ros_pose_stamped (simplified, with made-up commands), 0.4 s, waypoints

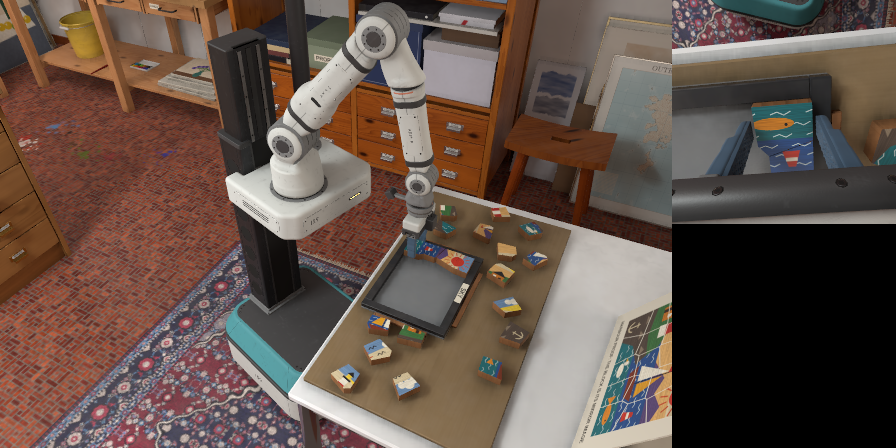R 396 129 45, 0 -1 -100, -30 96 -1, 61. Base. Camera 1089 -761 1078, -58 50 -65, 68 73 -4
pose: {position: {x: 0.3961, y: 0.1291, z: 0.0451}, orientation: {x: -0.150, y: 0.989, z: -0.003, w: 0.001}}
gripper: {position: 0.0613}
base: {forward: 0.0000, left: 0.0000, turn_left: 0.000}

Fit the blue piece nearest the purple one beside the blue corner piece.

pose: {position: {x: 0.3972, y: 0.1265, z: 0.0650}, orientation: {x: -0.152, y: 0.988, z: -0.003, w: 0.001}}
